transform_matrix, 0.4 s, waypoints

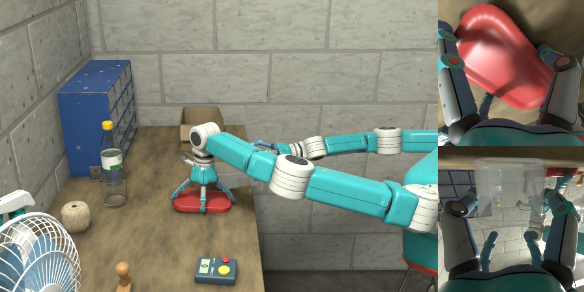R 607 278 78, 53 84 -8, -57 43 70, 90, tips 0 -62 123, 59 0 124, 0 42 124, -42 0 124. L 616 492 16, 4 4 -100, 72 -69 0, 92, tips 0 56 123, 92 0 112, 0 -50 123, -91 0 113. Camera -250 1271 744, 65 -63 -43, -70 -71 -1
right matrix: -0.625 -0.574 0.530 0.607 0.323 0.428 0.844 0.278 -0.711 0.698 -0.082 0.078; gripper: 0.090; thumb: 0.000 -0.062 0.123; index: 0.059 0.000 0.124; middle: 0.000 0.042 0.124; ring: -0.042 0.000 0.124
left matrix: 0.691 0.721 0.040 0.616 0.720 -0.693 0.038 0.492 0.055 0.002 -0.998 0.016; gripper: 0.092; thumb: 0.000 0.056 0.123; index: 0.092 0.000 0.112; middle: 0.000 -0.050 0.123; ring: -0.091 0.000 0.113

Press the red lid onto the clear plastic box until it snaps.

right matrix: -0.630 -0.566 0.532 0.608 0.322 0.433 0.842 0.278 -0.707 0.701 -0.090 0.072; gripper: 0.103; thumb: 0.000 -0.060 0.124; index: 0.057 -0.001 0.124; middle: 0.000 0.056 0.123; ring: -0.056 0.000 0.123
left matrix: 0.691 0.722 0.039 0.616 0.721 -0.692 0.037 0.492 0.054 0.003 -0.999 0.015; gripper: 0.077; thumb: 0.000 0.043 0.124; index: 0.087 0.000 0.116; middle: 0.000 -0.030 0.121; ring: -0.086 0.000 0.117
